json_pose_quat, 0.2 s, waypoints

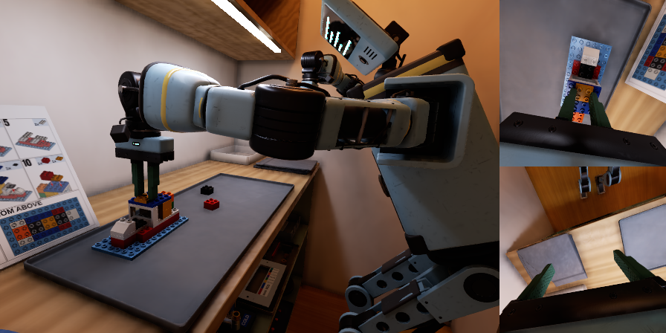R 401 -201 1126, -1 0 -100, 0 100 0, 110. L 543 522 939, 0 0 -100, 99 15 0, 25. Camera 115 890 1125, 43 -87 -22, -89 -46 6
{"right": {"position": [0.401, -0.201, 1.126], "rotation": [0.004, 0.000, -1.000, 0.000], "gripper": 0.110}, "left": {"position": [0.543, 0.522, 0.939], "rotation": [0.001, -0.653, -0.758, -0.002], "gripper": 0.025}}

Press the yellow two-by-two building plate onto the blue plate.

{"right": {"position": [0.401, -0.201, 1.125]}, "left": {"rotation": [0.002, -0.653, -0.758, -0.001], "gripper": 0.040}}
